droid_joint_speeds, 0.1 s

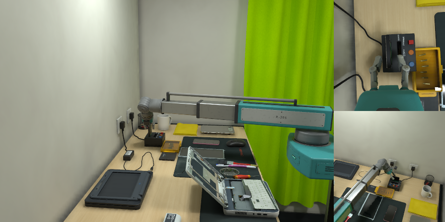R joints 12 165 169 -36 -83 80, 846 -291 106, 0 -60 -80, -100 0 0, 34. Torso joints 512. Camera 519 1437 602, 13 -97 -22, -99 -13 0

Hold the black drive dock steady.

[0.13, 0.012, 0.011, 0.57, -0.04, -0.18, 0.51, 0.012]
